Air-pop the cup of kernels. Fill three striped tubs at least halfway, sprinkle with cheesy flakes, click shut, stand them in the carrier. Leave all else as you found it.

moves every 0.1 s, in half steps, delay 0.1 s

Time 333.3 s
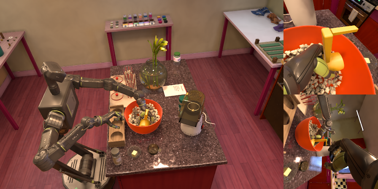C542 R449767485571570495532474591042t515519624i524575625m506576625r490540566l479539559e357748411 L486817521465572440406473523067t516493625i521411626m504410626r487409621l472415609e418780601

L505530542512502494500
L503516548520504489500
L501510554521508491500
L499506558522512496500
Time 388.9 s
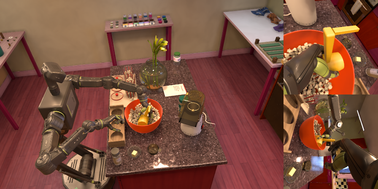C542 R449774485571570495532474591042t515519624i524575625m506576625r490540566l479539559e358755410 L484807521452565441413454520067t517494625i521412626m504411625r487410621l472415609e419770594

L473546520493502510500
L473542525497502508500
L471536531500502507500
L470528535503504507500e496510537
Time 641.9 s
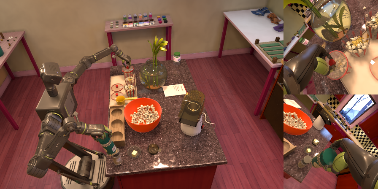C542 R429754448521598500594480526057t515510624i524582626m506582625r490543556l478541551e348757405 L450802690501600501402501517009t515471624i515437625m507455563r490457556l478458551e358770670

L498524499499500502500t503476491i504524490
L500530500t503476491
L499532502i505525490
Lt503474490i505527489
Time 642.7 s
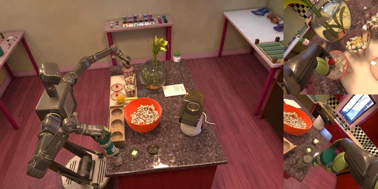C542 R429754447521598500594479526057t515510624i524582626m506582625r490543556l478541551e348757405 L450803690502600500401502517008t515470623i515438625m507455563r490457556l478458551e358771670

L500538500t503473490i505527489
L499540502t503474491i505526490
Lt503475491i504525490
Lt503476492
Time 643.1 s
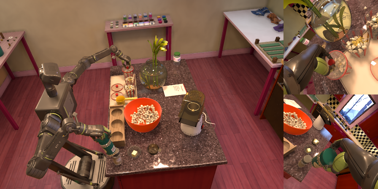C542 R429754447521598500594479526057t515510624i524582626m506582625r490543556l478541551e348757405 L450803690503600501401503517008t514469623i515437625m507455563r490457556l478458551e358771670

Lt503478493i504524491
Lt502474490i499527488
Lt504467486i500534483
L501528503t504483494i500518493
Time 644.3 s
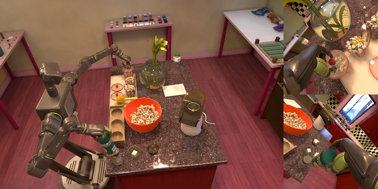C542 R429754448521598500594480526057t515510624i524582626m506582625r490543556l478541551e348757405 L450802690500600500402500517021t515478624i519427626m507456568r490459559l478460554e359771670

L498496499i499502500r500500502l501501504
L496484498i499502500r500500502l501501504
L494470495r500500502
L484460482r500500502
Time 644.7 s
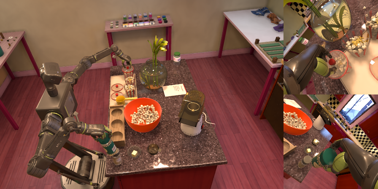C542 R430754448521598500594480526057t515510624i524582626m506582625r490543556l478541551e348757405 L450802690500600500402500517021t515478624i515427625m507456574r490459562l479461558e359771670

L470458469r500500502
L451472449r500500502
L436490433
L429498424500500500500r500501501
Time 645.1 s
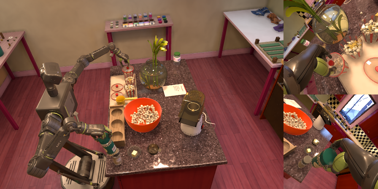C542 R430754448521598500594480526057t515510624i524582626m506582625r490543556l478541551e348757405 L444794683500600501402500517021t515478624i515428625m507456574r490459565l479461559e351767671

L428502421e406450499
Rt501533493m500484497 L428504421
L433508425
L446526440
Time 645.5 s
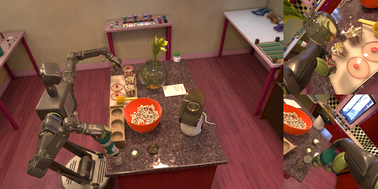C542 R429754448521598500594480526057t515510624i524582626m506582625r490543556l478541551e348757405 L428795667500600501401500517021t515478624i515428625m507456574r490460566l479461559e330756671

L463548457
L486568478
L502580495
Rt503532493i499485498 L506568501
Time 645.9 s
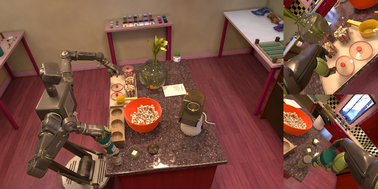C542 R429754448521598500594479526057t514511624i524582626m506582626r490543556l478541551e348757405 L420805657500600500401500517021t515478624i515428625m507456574r490460566l479461559e322751669

L504544500
L503520499
hold
Rt503531494 L497498501
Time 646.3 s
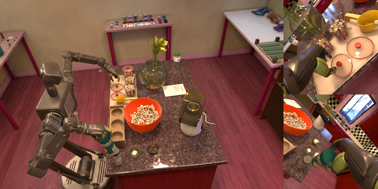C542 R429754448521598500594480526057t514511624i524582626m506582626r490543556l478541551e348757405 L421816657500600500401500517021t515478624i515428625m507456574r490460566l479461559e324752670

hold
Rt503530494 L498500499
Rm500484496 L501512498
L499524497
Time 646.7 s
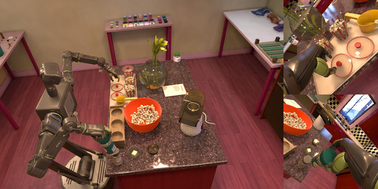C542 R429754448521598500594480526057t515511624i524582626m506582626r490543556l478541551e348757405 L421816657500600500401500517021t515478624i515428625m507456574r490460566l479461559e324751670

L499536497
L499542497
L501540498
L500534500
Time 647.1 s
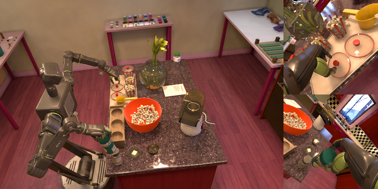C542 R429754448521598500594480526057t515510624i524582626m506582626r490543556l478541551e348757405 L421823657500600500401500517021t515478624i515428625m507456574r490460566l479461559e326752670

L500526500
L498520499
L498510499
L498502499
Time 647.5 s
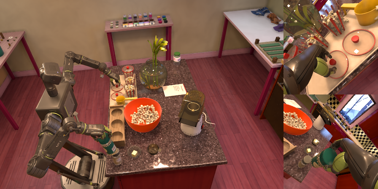C542 R429754448521598500594480526057t515510624i524582626m506582626r490543556l478541551e348757405 L421830656500600500401500517021t515478624i515428625m507456574r490460566l479461559e328754671

hold
hold
Lt500491500i500505500
hold
Lt500496500i500505500
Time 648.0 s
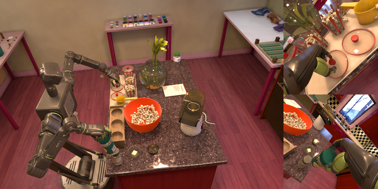C542 R429754448521598500594480526057t515510624i524582626m506582626r490543556l478541551e348757405 L421830656500600500401500517016t515474624i515430626m507456574r490460566l479461559e328754671

Lt500497500i500506500
Li500504499
Lt501484496i502517495m500500499r500499499l500499499
Lt503469488i505530487m500500497r500500497l501500497
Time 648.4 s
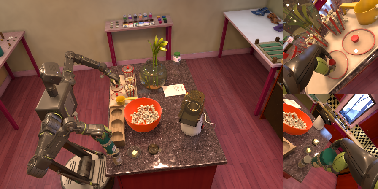C542 R429754448521598500594480526057t515510624i524582626m506582626r490543556l478541551e348757405 L421830656500600500401500517011t515471624i515434625m507456574r490460566l479461559e328754671

Lt505462482i507536482
Lt504465483i506534483m500500497r500500497l501500497
Lt505466484m500500497r500500497l501500497
Lt505468486i505532485m500500497r500500497
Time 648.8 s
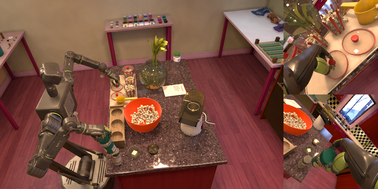C542 R429754448521598500594480526057t515510624i524582626m506582626r490543556l478541551e348757405 L421830656500600500401500517007t514468624i516436625m507456570r490460562l479461556e328754671

Lt505472488i505529487m500500497r500500497l500500498
Lt504475490i504526490m500500497r500500497l500500498
L500490500t503481493i504520493m500500497
L501474498t502483494i503517494m500500497r499499498l500499498
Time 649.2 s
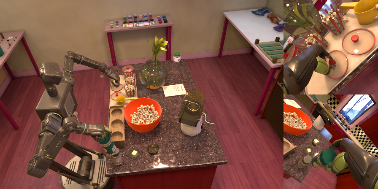C542 R429754448521598500594480526057t515510624i524582626m506582626r490543556l478541551e348757405 L421830656500600500401500517007t515468624i515436625m507456566r491460559l479461553e328754671

L501448498t501486495i502515495
L501420498t502485495i502516495m500499498
L503400499t502480494i503520493r500498499l500499499
L506394496t503475491i504526490
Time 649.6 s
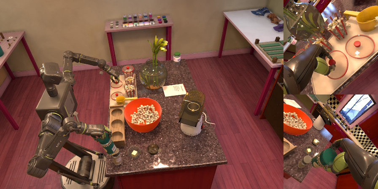C542 R429754448521598500594480526057t515510624i524582626m506582626r490543556l478541551e348757405 L422817656500600500401500517008t515469624i516435625m507456563r490459557l479460552e326752670

L518402499t504471488i505529488
L539416502t503472489i505528489r500499499l500499500
L561440506t503473489i505526489
L582470509t503475490i505525490
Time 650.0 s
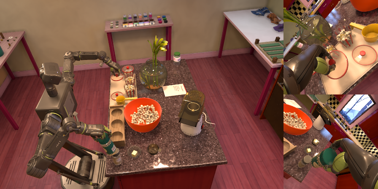C542 R429754448521598500594479526057t515510624i524582626m506582626r490543556l478541551e348757405 L428798656500600500401500517008t515469624i516436625m507455563r490458556l478459551e328753671

L594494510t503477491i503523491
L597506509t503478492i501522491
L582508509t506474489i499528487e594546488
L557506504t506472489
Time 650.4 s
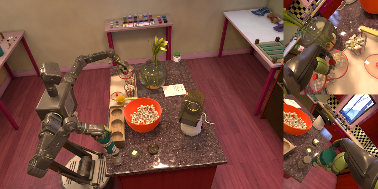C542 R430754448521598500594480526057t515510624i524582626m506582626r490543556l478541551e348757405 L448797659499600500402500517007t514468624i518435625m507455563r490457556l478458551e350767672

L531500503t505474490i503527489
Lt503476491i504524491
Lt502478492i500523491
Lt507472488i495529486
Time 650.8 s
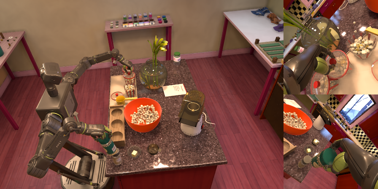C542 R429754448521598500594480526057t515510624i524582626m506582626r490543556l478541551e348757405 L454797659500600500402500517007t513468623i521436626m507455563r490457556l478458551e359771670

L498500499i504529487
Lt504476491i504523491
Lt502480493i503520493
L498498499t502482494i502518494
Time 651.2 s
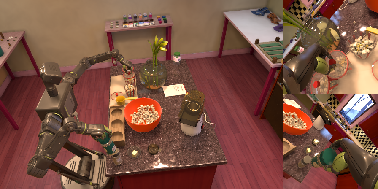C542 R430754448521598500594480526057t515510624i524582626m506582626r490543556l478541551e348757405 L454797659500600501402500517008t518469624i515436625m507455563r490457556l478458551e359771670

Lt501483495i503516495
Lt500485495i502515495
hold
hold
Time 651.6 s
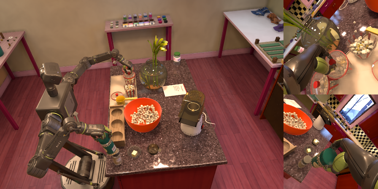C542 R429754448521598500594480526057t515510624i524582626m506582626r490543556l478541551e348757405 L454797659500600501402500517008t518469624i515436625m507455563r490457556l478458551e359771670

L500502500t500482494i503517494
L504508502t500479493i503520493
L502510501t501478492i504522492
L500510500t501477492
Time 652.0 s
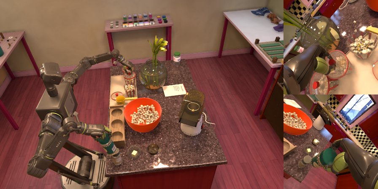C542 R429754448521598500594480526057t515510624i524582626m506582626r490543556l478541551e348757405 L455799660500600501402500517008t517469624i515436625m507455563r490457556l478458551e359771669

L497508501
L497508501
L499506502
L500504500t500479492
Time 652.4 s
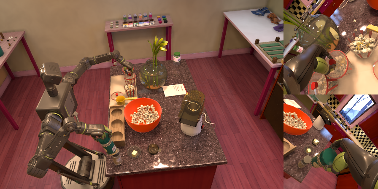C542 R429754448521598500594480526057t515510624i524582626m506582626r490543556l478541551e348757405 L455801660500600501402500517008t517469624i516436625m507455563r490457556l478458551e359771670

L497502497
L494502495
L495506498i503521493
L497510501
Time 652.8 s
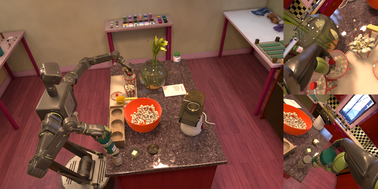C542 R429754448521598500594480526057t515510624i524582626m506582626r490543556l478541551e348757405 L455802660500600501401500517008t516468624i516436625m507455563r490457556l478458551e358771670

L499516502
L499524502
L499534502
L499544502t501478492i503523491
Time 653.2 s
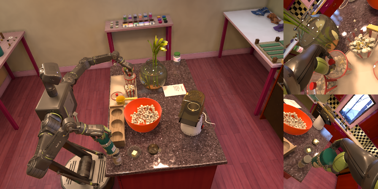C542 R429754447521598500594479526057t515510624i524582626m506582626r490543556l478541551e348757405 L455803660502600501401502517007t516468623i516436625m507455563r490457556l478458551e358771670

L499544502t502476491i504525490
Li505526490
Lt503474490i505528489
L500542500t502472489i503530487
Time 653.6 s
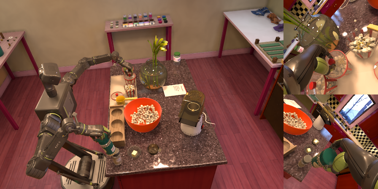C542 R428754447521598500594479526057t515510624i524582626m506582626r490543556l478541551e348757405 L455803660503600501401503516007t517468623i521436625m507455563r490457556l478458551e357772670

Lt502465483i500536481
L498540504t504470487i503532485
L499522506t503488496i502513496
L499500506t502501500i503499500
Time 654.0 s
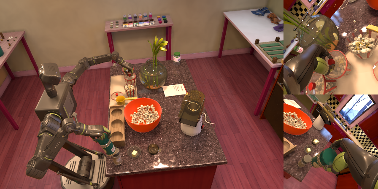C542 R428754447521598500594479526057t515510624i524582626m506582626r490543556l478541551e348757405 L455803659503600500402502517006t514467623i516436625m507455563r490457556l478458551e357772670

L499496506t502503500i503497500
L499496502t501505500i502496500
Lt500508501i499493501m500501505r500502503l500500502
Lt499509501i498492501m500501506r500502506l500501504
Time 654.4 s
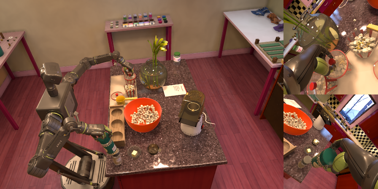C542 R430754448521598500594480526057t515510624i524582626m506582626r490543556l478541551e348757405 L455803660500600500402500517013t516472623i519432625m507455563r490457556l478458551e358772670

Lt499506501i497495500m499500506r500501505l501503504
Li497500499m499500506r500500503l501502505
Rt503531494i497484498m501484496 Lm500500505r500500502l500500503
L497496501i499501500r500500502l500500503
